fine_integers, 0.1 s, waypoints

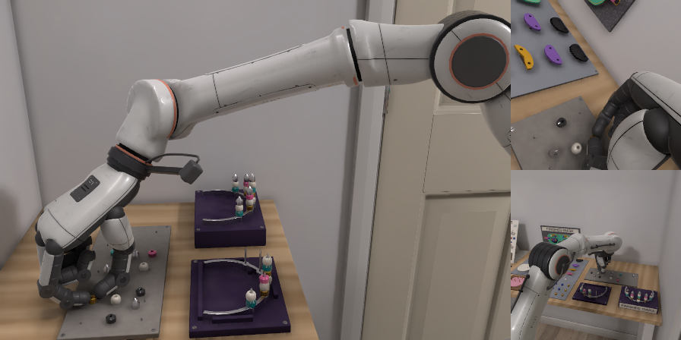R 725 -300 4, 1 -1 -100, 97 24 1, 0, tips 24 53 155, 26 79 157, 9 62 104, -14 57 93, -30 56 84. Base. Camera 737 351 440, -35 -87 -36, -93 37 1
72499,-30037,434,19349,24623,-18,0,2426,5265,15487,2598,7857,15701,905,6212,10442,-1400,5716,9285,-3012,5553,8425,0,0,0

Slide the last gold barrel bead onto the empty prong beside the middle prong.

72513,-30037,452,19348,24623,-12,0,2530,5839,15233,2719,7358,15427,897,6204,9992,-1402,5719,8940,-2946,5551,8066,50,-23,0
